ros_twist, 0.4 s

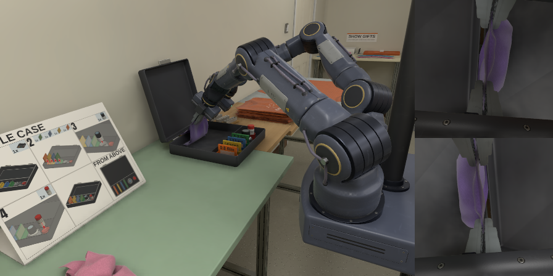R 675 -287 112, 62 16 -77, 78 0 63, 3. L 674 -188 114, 62 -14 -77, -78 0 -63, 3. Base. Camera 26 827 514, 47 -80 -37, -87 -49 -4

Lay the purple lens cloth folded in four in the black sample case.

right_twist: {linear: {x: -0.125, y: -0.002, z: -0.088}, angular: {x: -0.01, y: 0.61, z: 0.00}}
right_gripper: {position: 0.005}
left_twist: {linear: {x: -0.125, y: -0.001, z: -0.089}, angular: {x: -0.01, y: 0.60, z: 0.00}}
left_gripper: {position: 0.005}
cmd_vel: {linear: {x: 0.000, y: 0.000}, angular: {z: 0.000}}
